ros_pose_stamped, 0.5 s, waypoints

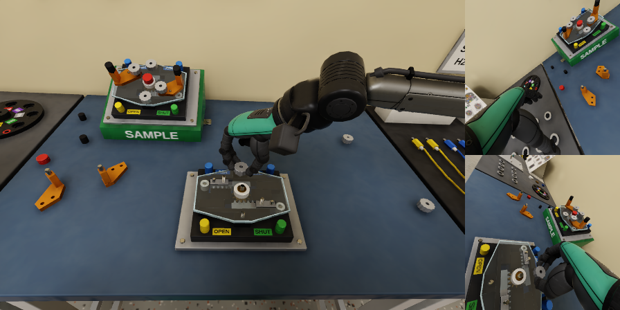R 454 -136 70, 2 2 -100, 77 64 3, 19, tips 15 30 123, 24 64 125, 6 64 125, -10 40 59, -21 40 54. L 496 346 154, 0 0 -100, -99 17 0, 96, tips 15 12 123, 21 -106 124, 4 -106 125, -13 -107 122, -28 -104 102. Base. Head -16 32. Camera 176 -24 379, 69 -23 -69, -26 -96 6
right_pose: {position: {x: 0.4540, y: -0.1364, z: 0.0703}, orientation: {x: 0.425, y: 0.905, z: 0.012, w: 0.006}}
right_gripper: {position: 0.0185}
right_thumb: {thumb_x: 0.0146, thumb_y: 0.0302, thumb_z: 0.1233}
right_index: {index_x: 0.0239, index_y: 0.0638, index_z: 0.1248}
right_middle: {middle_x: 0.0058, middle_y: 0.0637, middle_z: 0.1248}
right_ring: {ring_x: -0.0097, ring_y: 0.0402, ring_z: 0.0590}
right_little: {little_x: -0.0213, little_y: 0.0399, little_z: 0.0535}
left_pose: {position: {x: 0.4965, y: 0.3458, z: 0.1536}, orientation: {x: -0.645, y: 0.764, z: 0.000, w: 0.000}}
left_gripper: {position: 0.0960}
left_thumb: {thumb_x: 0.0150, thumb_y: 0.0121, thumb_z: 0.1230}
left_index: {index_x: 0.0211, index_y: -0.1057, index_z: 0.1242}
left_middle: {middle_x: 0.0039, middle_y: -0.1064, middle_z: 0.1255}
left_ring: {ring_x: -0.0125, ring_y: -0.1069, ring_z: 0.1215}
left_little: {little_x: -0.0281, little_y: -0.1044, little_z: 0.1022}
base: {forward: 0.0000, left: 0.0000, turn_left: 0.000}
head: {pan: -0.273, tilt: 0.558}

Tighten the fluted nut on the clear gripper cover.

right_pose: {position: {x: 0.4545, y: -0.1353, z: 0.0710}, orientation: {x: 0.820, y: 0.573, z: 0.008, w: 0.012}}
right_gripper: {position: 0.0036}
right_thumb: {thumb_x: 0.0165, thumb_y: 0.0418, thumb_z: 0.1198}
right_index: {index_x: 0.0226, index_y: 0.0573, index_z: 0.1230}
right_middle: {middle_x: 0.0058, middle_y: 0.0554, middle_z: 0.1214}
right_ring: {ring_x: -0.0097, ring_y: 0.0419, ring_z: 0.0558}
right_little: {little_x: -0.0213, little_y: 0.0410, little_z: 0.0515}
left_pose: {position: {x: 0.4964, y: 0.3459, z: 0.1537}, orientation: {x: -0.645, y: 0.764, z: 0.000, w: 0.001}}
left_thumb: {thumb_x: 0.0150, thumb_y: 0.0120, thumb_z: 0.1231}
left_middle: {middle_x: 0.0039, middle_y: -0.1069, middle_z: 0.1253}
base: {forward: 0.0001, left: -0.0002, turn_left: 0.000}
head: {pan: -0.275, tilt: 0.556}
